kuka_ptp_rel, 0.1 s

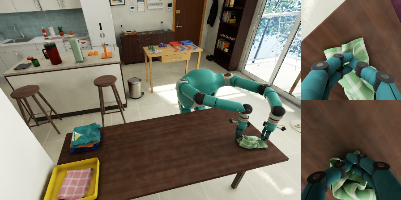R joints 133 31 -90 64 101 -83 -84, 617 25 57, 11 -2 -99, -81 57 -10, 0, tips 0 -6 145, 12 1 146, -12 7 146. L joints 122 53 -78 61 -82 85 -7, 684 179 63, 9 -9 -99, 74 -66 13, 0, tips 0 6 146, 12 -3 147, -12 -3 147. Torso joints 315. Base. Camera 1253 -731 959, -81 14 -58, 20 98 -5

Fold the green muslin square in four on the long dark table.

R: PTP_REL {A1 0.32, A2 -1.14, A3 0.36, A4 -2.72, A5 0.36, A6 -0.73, A7 -0.70}
